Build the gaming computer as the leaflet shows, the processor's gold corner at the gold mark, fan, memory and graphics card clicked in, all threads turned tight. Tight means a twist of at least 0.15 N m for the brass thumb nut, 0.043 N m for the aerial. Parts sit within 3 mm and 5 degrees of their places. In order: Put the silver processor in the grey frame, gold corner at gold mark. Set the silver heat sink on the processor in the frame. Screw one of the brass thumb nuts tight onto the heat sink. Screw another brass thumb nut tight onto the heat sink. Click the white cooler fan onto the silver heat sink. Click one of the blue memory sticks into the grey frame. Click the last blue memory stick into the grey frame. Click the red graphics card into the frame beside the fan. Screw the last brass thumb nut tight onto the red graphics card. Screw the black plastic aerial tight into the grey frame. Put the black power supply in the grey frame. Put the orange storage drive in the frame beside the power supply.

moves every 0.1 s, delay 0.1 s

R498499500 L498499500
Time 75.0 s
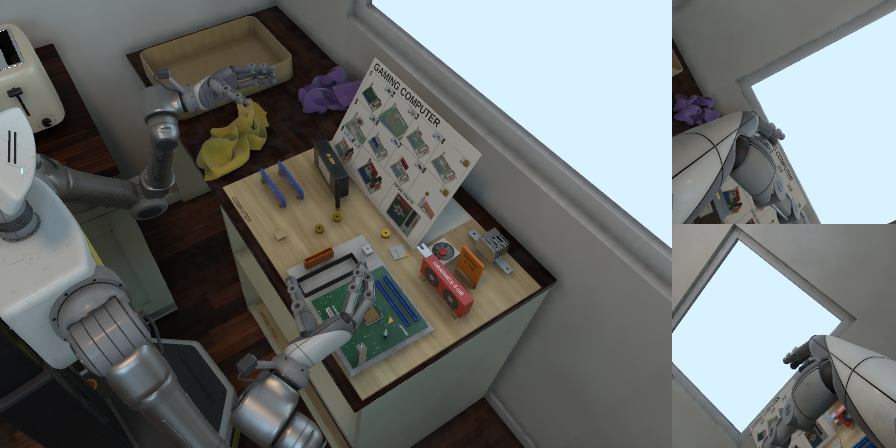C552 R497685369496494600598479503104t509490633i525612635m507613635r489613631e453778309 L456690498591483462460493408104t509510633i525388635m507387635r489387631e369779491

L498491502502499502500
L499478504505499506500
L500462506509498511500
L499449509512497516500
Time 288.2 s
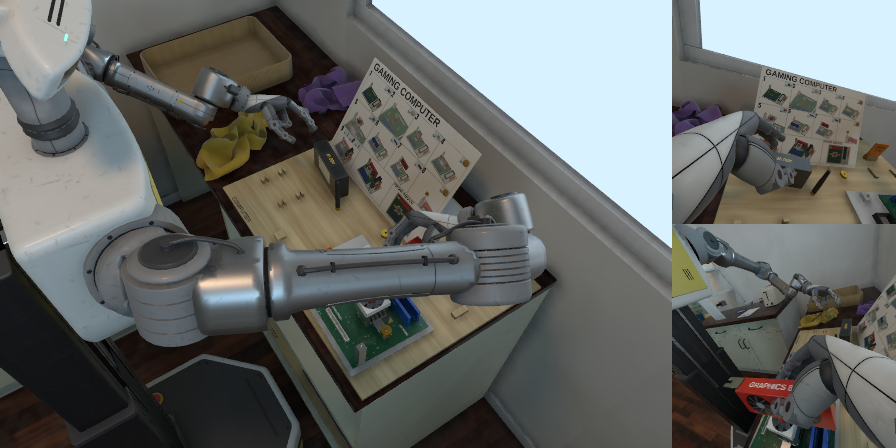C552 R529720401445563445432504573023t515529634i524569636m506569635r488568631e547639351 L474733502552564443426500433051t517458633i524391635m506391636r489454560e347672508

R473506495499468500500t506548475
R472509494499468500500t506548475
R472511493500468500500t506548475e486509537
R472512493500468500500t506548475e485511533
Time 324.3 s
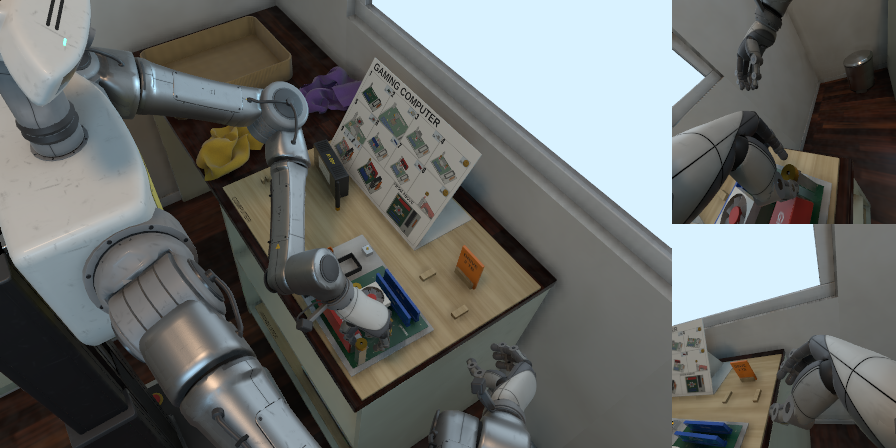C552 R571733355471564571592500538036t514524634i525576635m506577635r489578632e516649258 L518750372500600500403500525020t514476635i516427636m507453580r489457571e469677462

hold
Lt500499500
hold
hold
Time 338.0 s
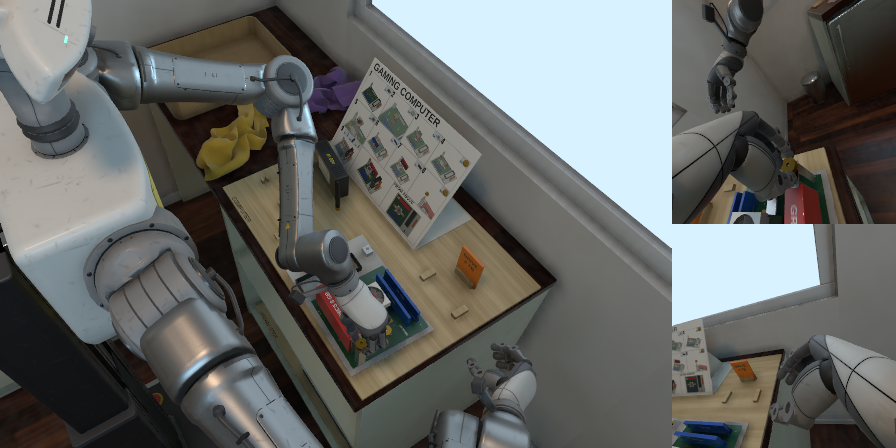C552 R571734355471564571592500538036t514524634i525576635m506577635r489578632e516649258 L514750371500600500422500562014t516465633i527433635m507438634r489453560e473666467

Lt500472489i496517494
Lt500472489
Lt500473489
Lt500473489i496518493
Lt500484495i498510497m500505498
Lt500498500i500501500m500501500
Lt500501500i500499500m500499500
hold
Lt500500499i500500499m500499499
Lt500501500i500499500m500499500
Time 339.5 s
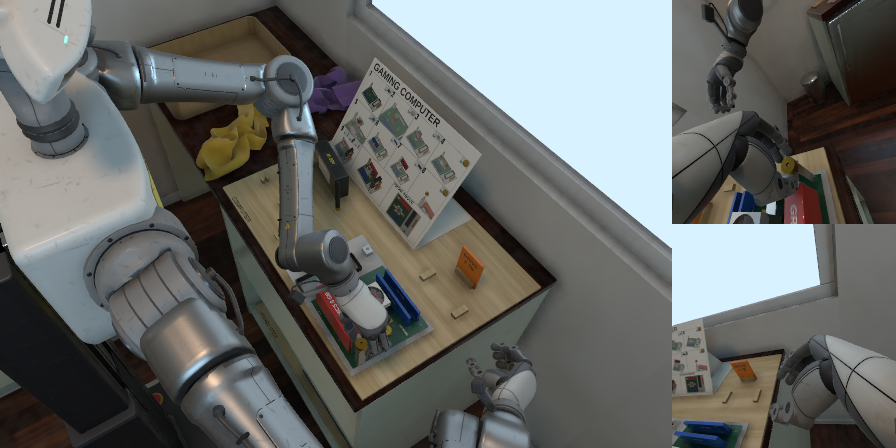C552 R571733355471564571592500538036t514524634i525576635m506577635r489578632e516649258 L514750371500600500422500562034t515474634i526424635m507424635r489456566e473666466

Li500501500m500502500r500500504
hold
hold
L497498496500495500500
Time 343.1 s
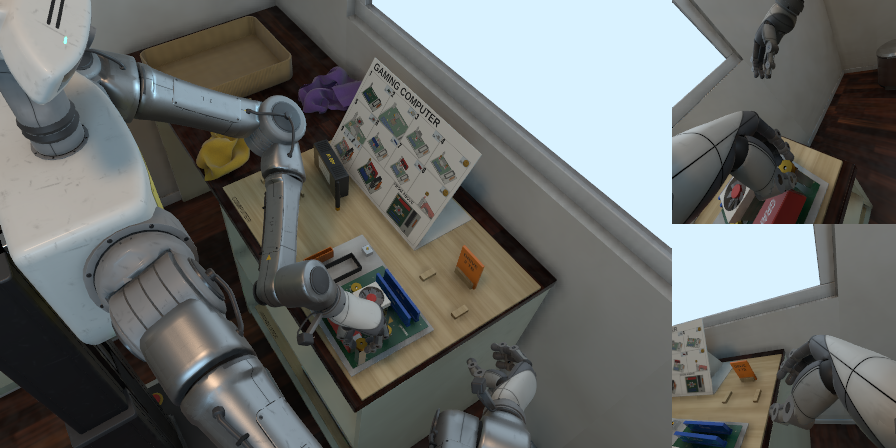C552 R571733355471564571592500538036t514524634i525576635m506577635r489578632e516649258 L514750369500600501400500508015t516466634i525436635m506434635r489456565e469681457

L500499502500517500500t503470488i498514494r500499497
L500499503500517500500t502471488m499517492
L500499502499518500500t502470488r500499498
L500499501499517500500t502470488i497513495m500515493e505483509
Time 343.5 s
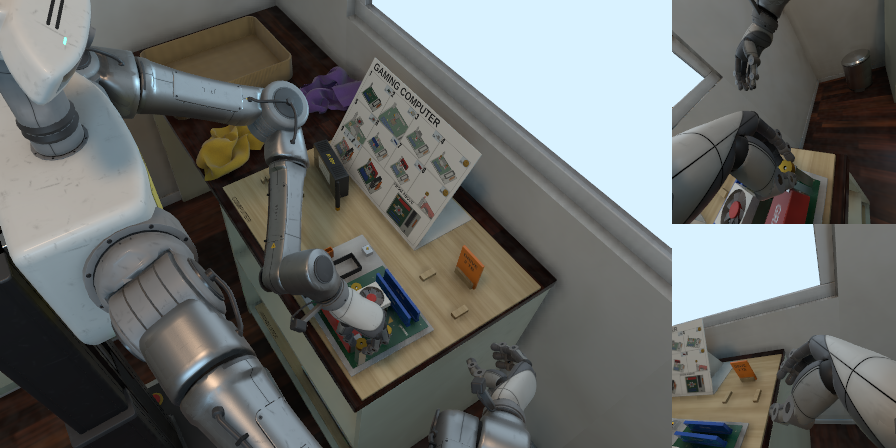C552 R571733355471564571592500538036t514524634i525576635m506577635r489578632e516649258 L514750370500600501405500532014t516466634i526438635m505435635r489455561e470675462

L500499501500517500500t502471488r500499499
L500499500500516500500t502471488
L499499500499515500500t502470488i496515494m500513494
L499498499499512500500t502470488
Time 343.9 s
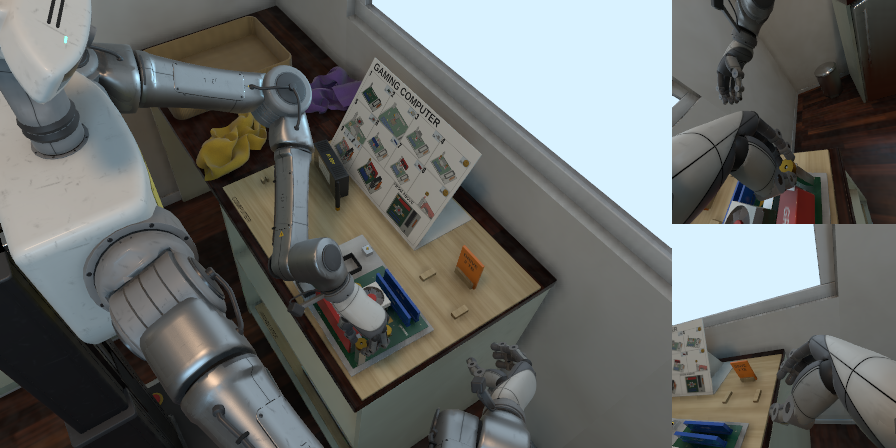C552 R571733355471564571592500538036t514524634i525576635m506577635r489578632e516649258 L514750370500600501415500553014t516466634i526437635m506436635r489454560e472669465

L499499499500509500500t502470488
L499499499500506500500t502470488
Lt502470488
Lt502470488
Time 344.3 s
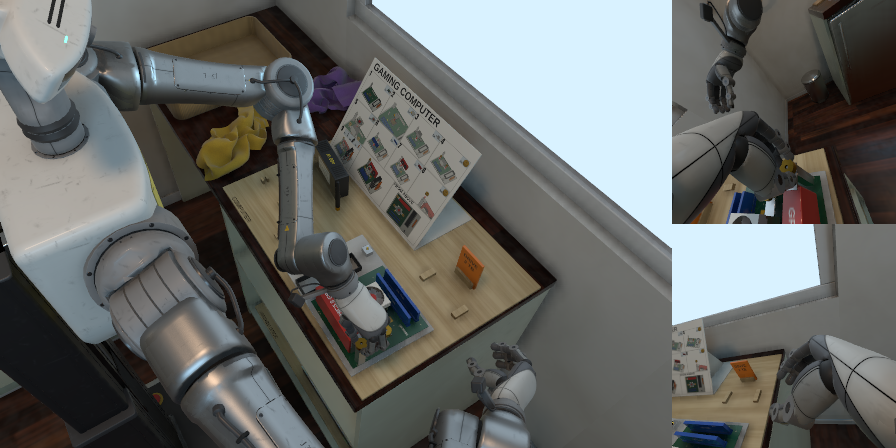C552 R571733355471564571592500538036t514524634i525576635m506577635r489578632e516649258 L514750370500600500421500562015t516467634i525436635m505436635r489454560e473667466

Lt502470488
L499499500500500500500t501470488
Lt501470488
Lt501470488m501512495
Lt501470488
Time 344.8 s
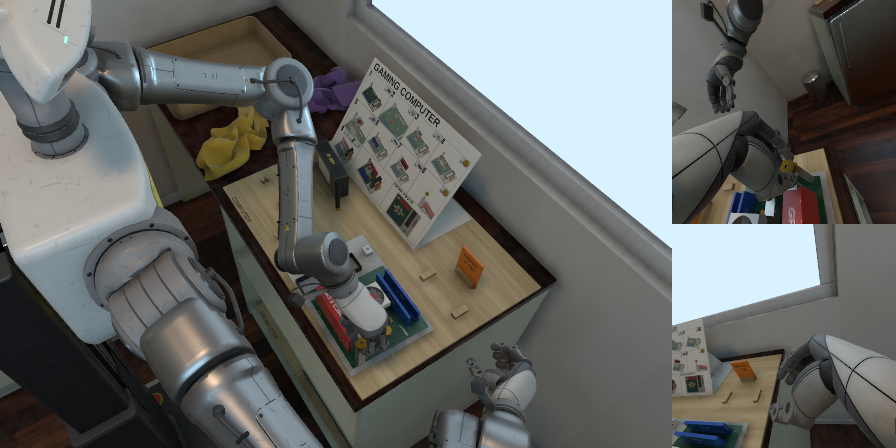C552 R571733355471564571592500538036t514524634i525576635m506577635r489578632e516649258 L514750370500600500421500561015t516467634i525436635m506435635r489454560e473667466

Lt501474490i498514494m500510495
Lt500489497i499506498m500505498
Lt500500499i500499500m499501499
Lt500501500m500500499
Li500499500m500500499
Li500499500
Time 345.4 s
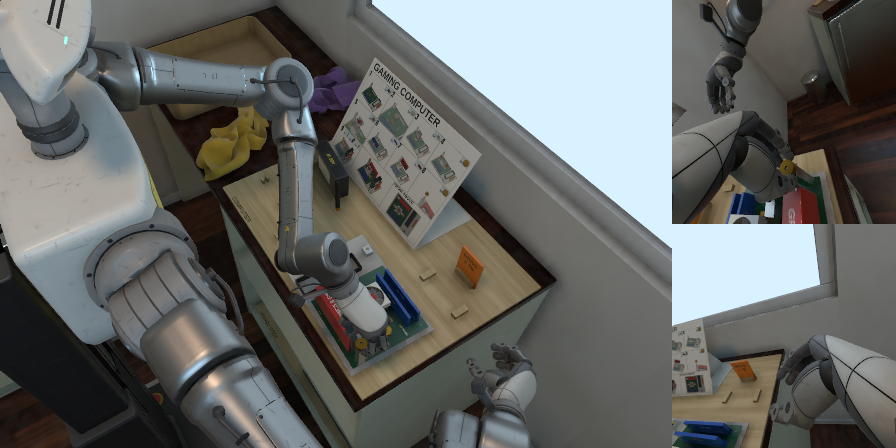C552 R571733355471564571592500538036t514524634i525576635m506577635r489578632e516649258 L514750370500600500421500562019t515470634i526435635m506434635r489454560e473667465

Lt500501500i500497500m500498500
Lt499504499i499492500m500493500r500501502
Lt499506499i500491500m500491500r500501506
Lt499504500i500494500m501493500r500503507
Lt500501501r500502507
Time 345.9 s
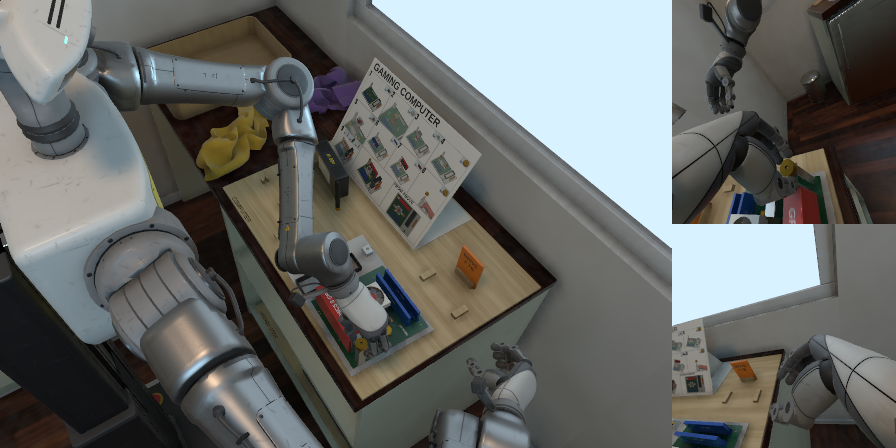C552 R571733355471564571592500538036t514524634i525576635m506577635r489578632e516649258 L514750370500600500421500562032t515474633i525426635m506426635r489455564e473667466

Lt500499501r500501505
hold
Lt500499500m500501500
Lr500500501
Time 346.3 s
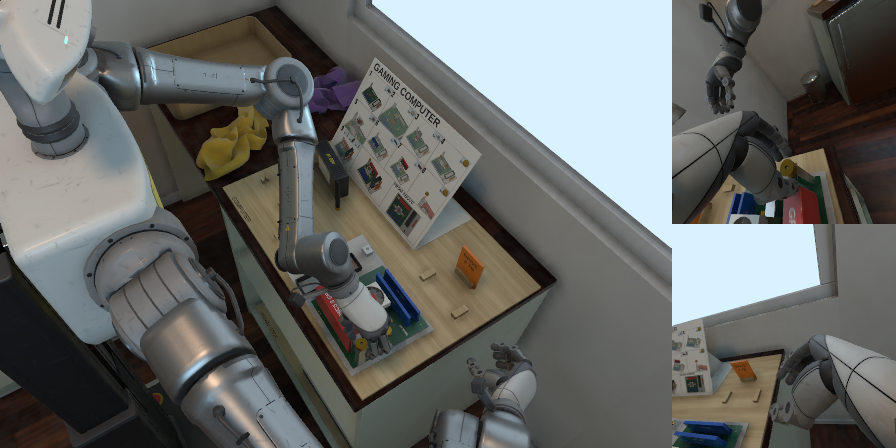C552 R571733355471564571592500538036t514524634i525576635m506577635r489578632e516649258 L514750370500600500421500562033t514474634i525425635m507425635r489457571e473667466

hold
Rt499498500i499504501m500497499r500499500
Rt498489502i497514503m499484489r500492497
Rt496476501i495526501m499474471r499471477
Rt495471499i494528498m500477459r500466454
Rt497478497i494520496m501487464r503480454
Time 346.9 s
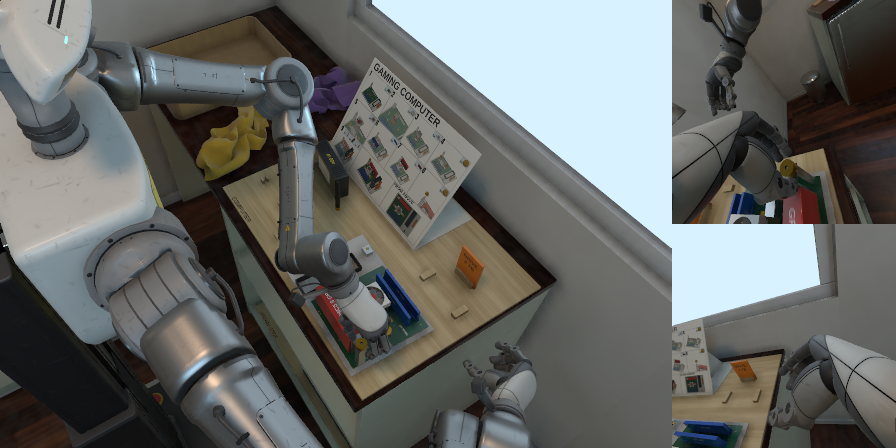C552 R571733355471564571592500538053t511507636i521598638m506554613r486554616e516649258 L514750370500600500421500562033t514474634i525425635m507425635r489457571e473667466

Ri498509497m500496477r501496468
Ri498502499m501499490r500500488
Rm501500495r500500494
R497499502t500501500i499501499r500500496 L498499501
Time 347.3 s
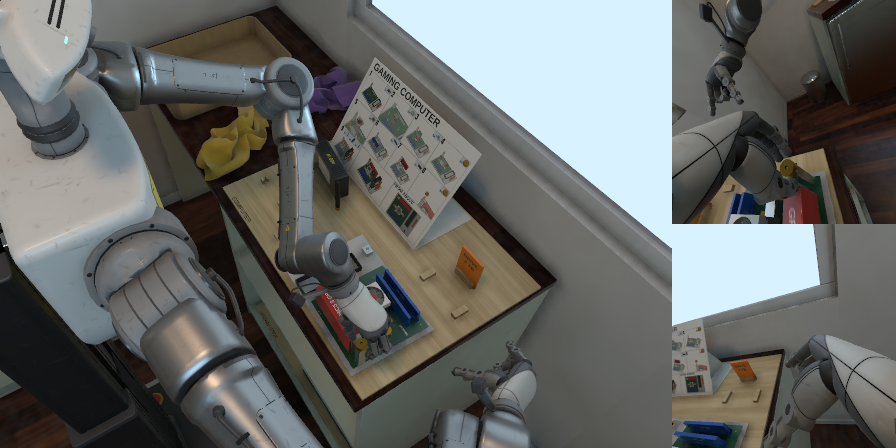C552 R571733355471564571592500538071t509490633i517609635m506547582r489543575e516649258 L514750370500600500421500562033t514474634i525425635m507425635r489457571e473667466

R493500510t501504500i500497500 L497490505499499500500
R486503522t501507501i500494500 L496479510498498501500
R477505534t502509500i500494499 L492474525496493503500
R472506541500501500500t502510500i500495498 L487474541494488504500e481487543
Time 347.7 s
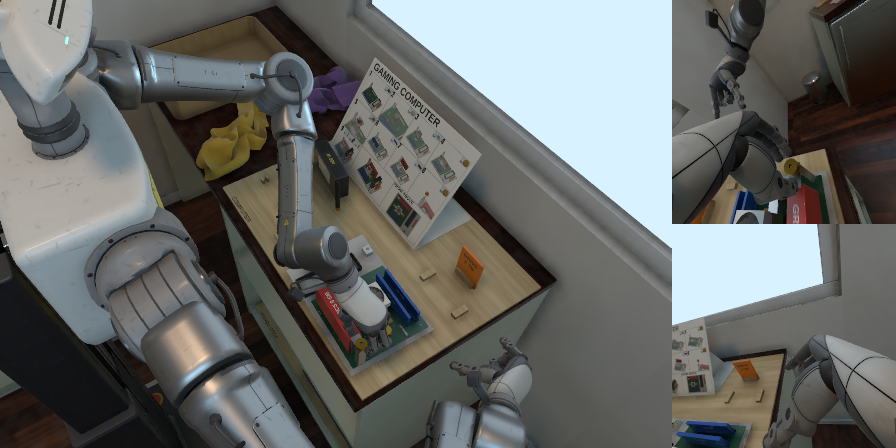C552 R568735361470564571592501539062t510496634i516602637m507547580r489543571e508666256 L513744373499600498420500560033t514474634i525425635m507425635r489457571e471663472

R471507547501502500500t502511500i500494499 L484476554492484505500e469490554
R470508552501502499500t502510500i500492500 L483479559490483505500e460494555
R469508554501502499500t502510500i500490500 L482483562490482505500
R469509552t502510500i500489500 L482485561490482505500
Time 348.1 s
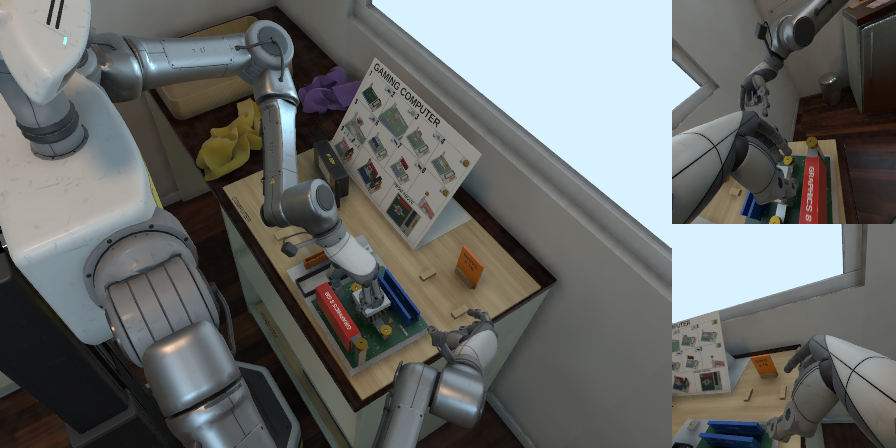C552 R556738381472564572593500537044t512510634i516593635m507547580r489543571e493697267 L507735395494599485408501540033t514474634i525425635m507425635r489457571e454661496

R468509552501502500500t502511500i500490500 L482487562489482504500
R468509552t502509500i500490500 L481488562489482503500e435496543
R468508552t501507500i500494500 L480491562489482502500e432495537
R469508552500501500500t501506500i500496500 L480493562489482501500e429495531
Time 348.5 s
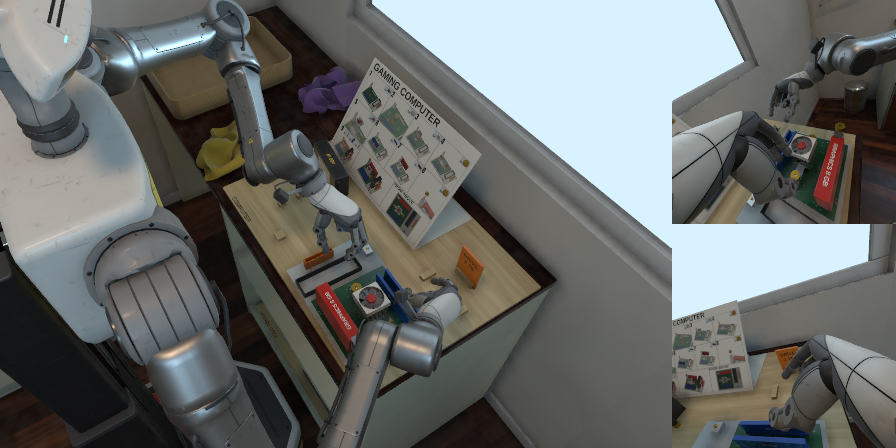C552 R543742403473563573594500535025t514522634i517579635m507547580r489543571e483717286 L500729420496595468401500514033t514474634i525425635m507425635r489457571e427660514

R469509552500502500500t500501500i500496500 L480496563488482501500e428496523
R468509552t500502500 L480498564488481500500e427496517
R468509552501501500500t500506499i500492499m500500499 L480501563488481499500e428498510
R469509551501501500500t500499500i499500500m500501500e475515551 L479503562489481498500e431501504
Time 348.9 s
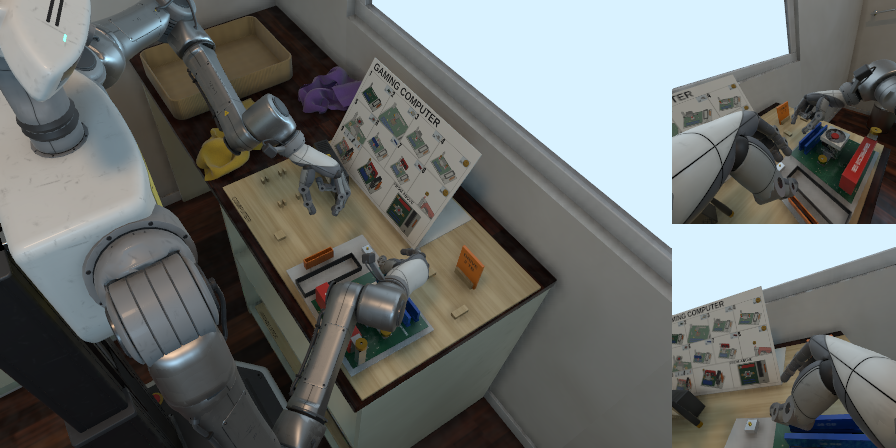C552 R530746426474563573594500533019t515526634i517575635m507547580r489543571e472728308 L492727446506588452401500487033t514474634i525425635m507425635r489457571e396658522

R469509551501502500500t500499500i499500500e485509545 L479505561489481497500e434504498
R470509551t500499501i500502501e499504537 L480508560489481496500e438508492
R470509551e501502538 L480509561489481495500
R471508550501501500500e488503544 L480510560490481495500
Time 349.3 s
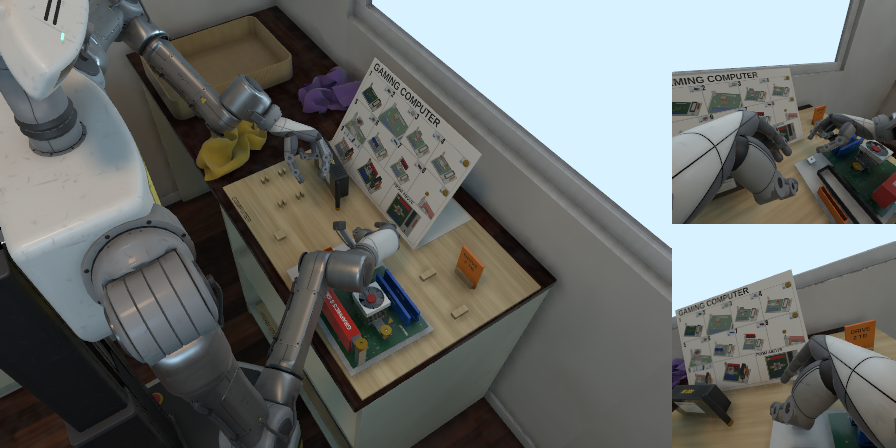C552 R518751448475563574595500531018t515527634i516574636m507547580r489543571e468730326 L485729471524578443408500461033t515474634i525425635m507425635r489457571e370660520

R472508546501502500500e477502546 L480510558491482494500
R474507541e475499543 L480509555491483494500
R480505531e485497532 L483508545493485495500
R487503521e498497520 L488506533495488496500
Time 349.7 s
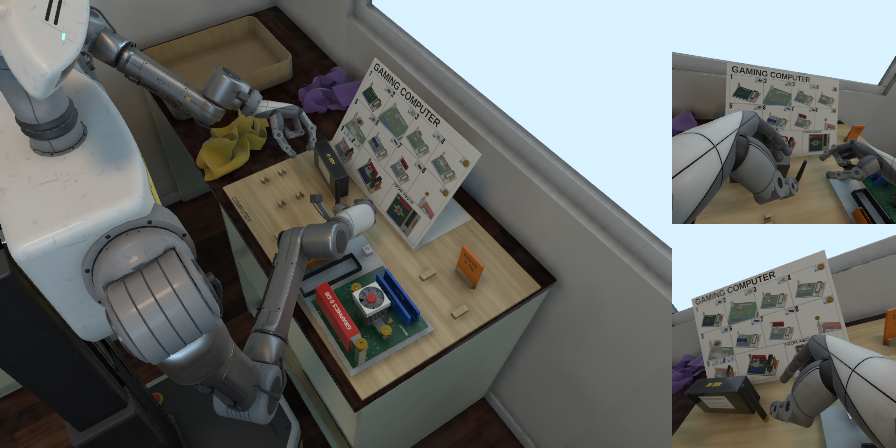C552 R506754468476562575595500530017t515527634i517574636m507547580r489543571e460730342 L477732496544568441420500440033t515474634i525425635m507425635r489457571e353668512

R494502510e503498509 L494504518497493497500
R498500502e502499504 L498502506
Re500500501
hold
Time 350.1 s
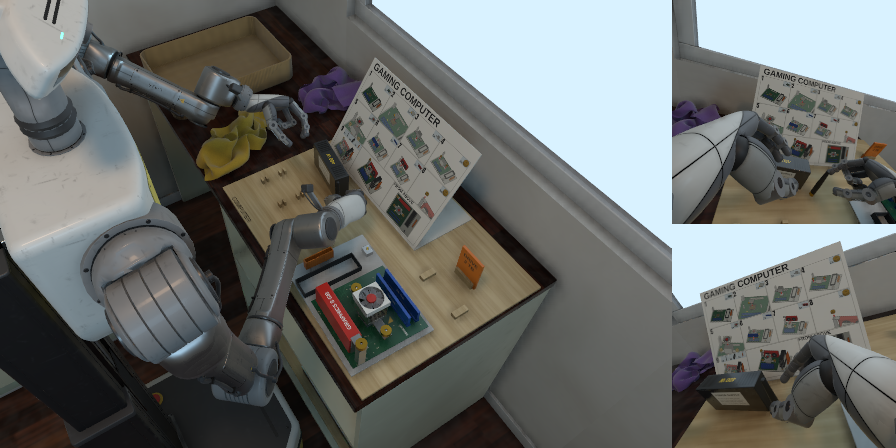C552 R504755472477562575596500530017t515527634i517574636m507547580r489543571e460730344 L476733503551564442425500434033t514474634i525425635m507425635r489457571e349671509

hold
hold
hold
hold
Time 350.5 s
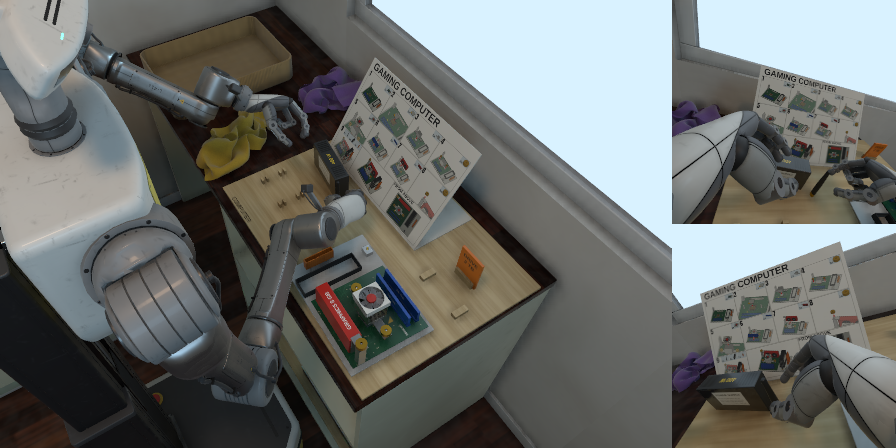C552 R504755472477562575596500530017t515527634i517574636m507547580r489543571e460730344 L475733503551564442425500434033t514474634i525425635m507425635r489457571e349671509

hold
R500499498
R501499497 L501499497
R502499497
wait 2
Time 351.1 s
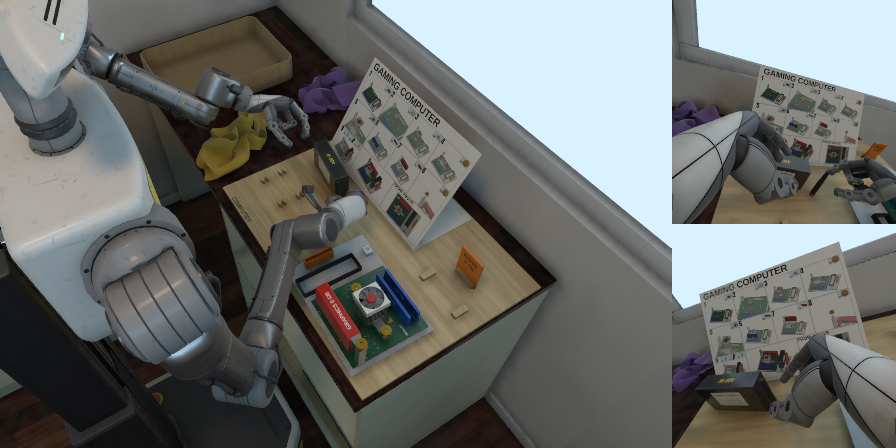C552 R504755472477562575596500530017t515527634i517574636m507547580r489543571e461730344 L476733502551564442425500434033t515474634i525425635m507425635r489457571e350672509

R499500500
R498505506501501500500e504498506
R497509512e507497510
R497511513e509497512
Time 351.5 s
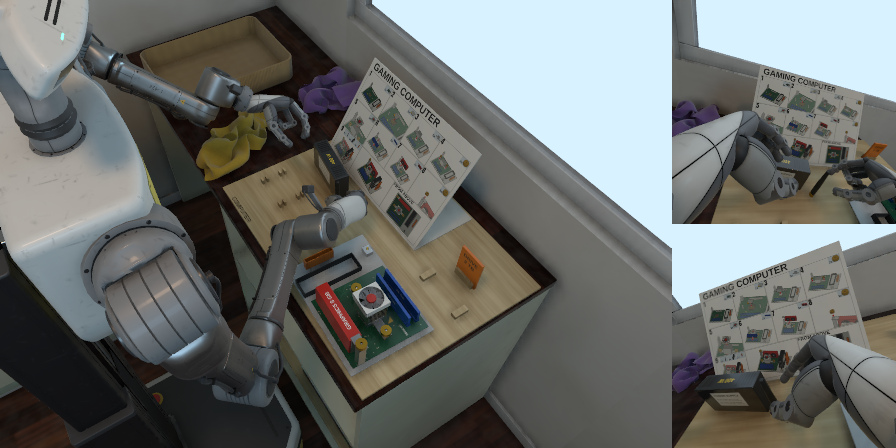C552 R504757474477561576596500529017t515527634i517574636m507547580r489543571e462729346 L476733502551564442425500434033t515474634i525425635m507425635r489457571e350672509

R497509511e508497510
R498504505e506498506
Re503499503
hold
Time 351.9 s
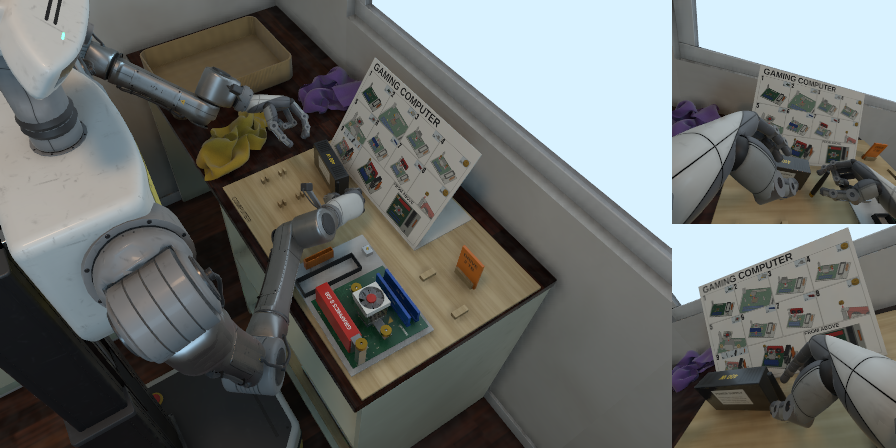C552 R503760478477561576596500529017t515527634i517574636m507547580r489543571e464729348 L476734502551564442425500434033t515474634i525425635m507425635r489457571e350672509

hold
Rt501503500i500496500
Rt501506500i500493500
Ri500493500
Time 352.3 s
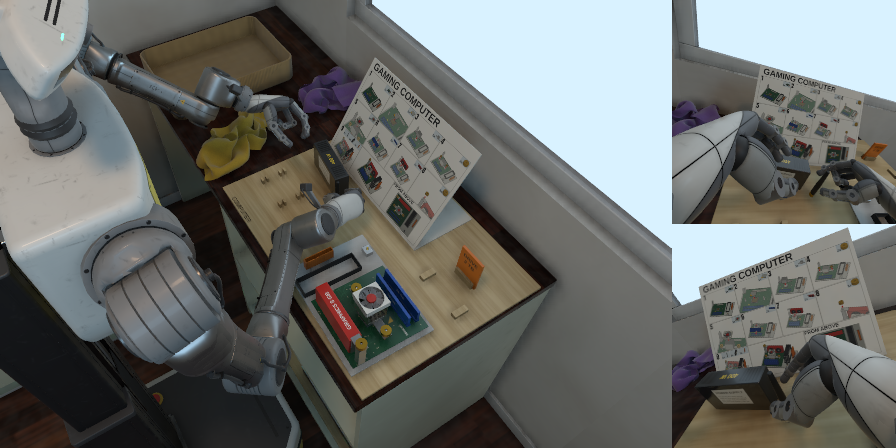C552 R503760478477561576596500529015t515529634i517572636m507547580r489543571e464729348 L476733502551564442425500434033t515474634i525425635m507425635r489457571e349672509

R500499499t501505500i501493500
Rt501504500i501493500
Rt501504500i501493500
Rt501504500i501493499
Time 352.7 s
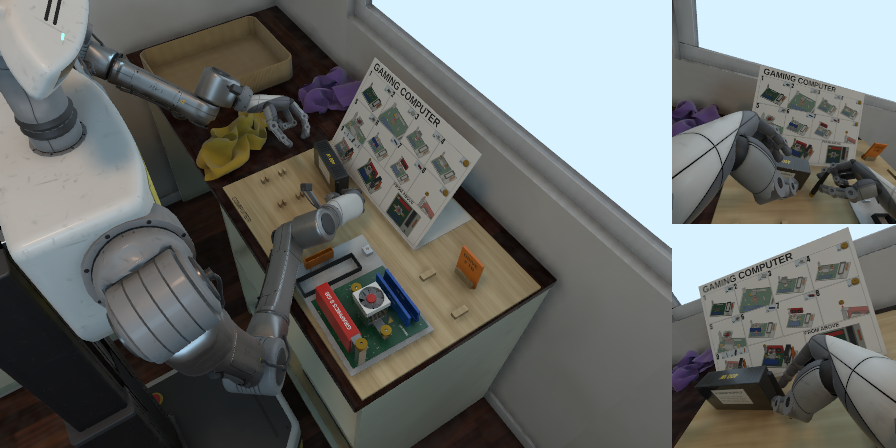C552 R503760478477561576596500529004t516535634i517563636m507548580r489543571e464729348 L476733502551564442425500434033t514474634i525425635m507425635r489457571e349672509

Rt500502500i500494499
Rt501507498i501492497m500499499
Rt501513495i502487495m500500496r500500497
Rt502519493i503483493
